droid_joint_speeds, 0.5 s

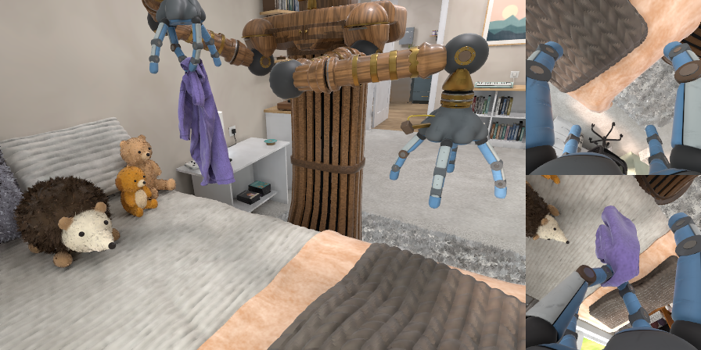R joints 30 112 -73 89 113 -106 -23, 663 -73 593, 0 0 -100, 3 100 0, 1, tips 0 -8 180, 116 0 177, 0 13 180, -116 0 177. L joints -13 86 85 111 -88 -97 -8, 518 594 300, 0 0 -100, 0 -100 0, 195, tips 0 110 179, 110 0 179, 0 -110 179, -110 0 179. Torso joints 368. Base. Camera 1304 660 618, -74 -56 -37, -59 81 -7

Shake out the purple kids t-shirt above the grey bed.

[-0.15, 0.20, 0.09, -0.37, 0.10, -0.23, -0.10, 1.00, 0.000, 0.000, 0.000, 0.000, 0.000, 0.000, 0.000, 0.000, 0.000, 0.000, 0.000, 0.000, 0.00, 0.00, 0.00, 0.00, 0.00, 0.00, 0.00, 0.00, 0.000, 0.000, 0.000, 0.000, 0.000, 0.000, 0.000, 0.000, 0.000, 0.000, 0.000, 0.000, 0.000, 0.000, 0.000, 0.000]
